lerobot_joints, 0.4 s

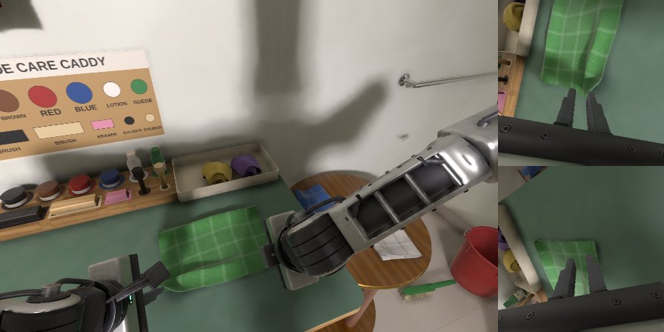R joints 98 35 -126 131 37 -66 14, 394 -112 835, 52 8 -85, -84 -14 -53, 18. L joints 73 52 -108 138 18 -67 17, 369 115 834, 59 -25 -77, -81 -14 -57, 18. Torso joints 377. Base. Head -10 37. Camera 126 -15 1264, 79 -14 -60, -17 -98 0
{"right_j1.pos": 97.5, "right_j2.pos": 35.4, "right_j3.pos": -126.2, "right_j4.pos": 131.0, "right_j5.pos": 37.5, "right_j6.pos": -66.2, "right_j7.pos": 14.1, "right_grip.pos": 16, "left_j1.pos": 72.7, "left_j2.pos": 52.3, "left_j3.pos": -108.3, "left_j4.pos": 138.5, "left_j5.pos": 18.2, "left_j6.pos": -66.9, "left_j7.pos": 17.2, "left_grip.pos": 16, "t1.pos": 376.7, "forward.pos": 0.0, "left.pos": 0.0, "turn_left.pos": 0.0, "pan.pos": -10.0, "tilt.pos": 37.1}

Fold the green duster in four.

{"right_j1.pos": 99.6, "right_j2.pos": 35.7, "right_j3.pos": -126.5, "right_j4.pos": 131.9, "right_j5.pos": 39.9, "right_j6.pos": -65.6, "right_j7.pos": 13.8, "right_grip.pos": 16, "left_j1.pos": 73.8, "left_j2.pos": 53.2, "left_j3.pos": -107.9, "left_j4.pos": 140.0, "left_j5.pos": 19.6, "left_j6.pos": -67.6, "left_j7.pos": 16.8, "left_grip.pos": 16, "t1.pos": 376.8, "forward.pos": 0.0, "left.pos": 0.0, "turn_left.pos": 0.0, "pan.pos": -10.0, "tilt.pos": 37.1}
